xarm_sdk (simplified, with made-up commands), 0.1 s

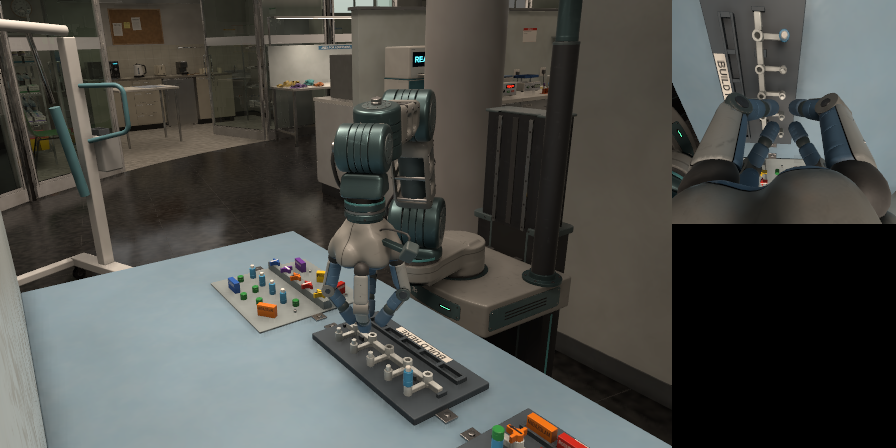R 522 296 101, 0 0 -100, 76 -65 0, 26, tips 0 -23 158, 22 0 158, 0 23 157, -22 0 157. Base. Camera 928 917 502, -47 -82 -32, -86 51 -3
arm.set_servo_cartesian([522.4, 296.3, 100.7, -179.9, -0.1, 49.6])
arm.set_gripper_position(138)
arm.move_thumb(0.0, -22.5, 157.5)
arm.move_index(22.3, 0.0, 157.8)
arm.move_middle(0.0, 22.6, 157.1)
arm.move_ring(-22.4, 0.0, 157.0)
base.move(0.0, 0.0, 0.0)

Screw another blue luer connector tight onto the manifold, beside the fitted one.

arm.set_servo_cartesian([524.8, 254.6, 100.7, -179.8, 0.1, 69.4])
arm.set_gripper_position(140)
arm.move_thumb(0.0, -23.1, 156.9)
arm.move_index(22.2, 0.0, 157.9)
arm.move_middle(0.0, 23.4, 157.0)
arm.move_ring(-22.9, 0.0, 157.2)
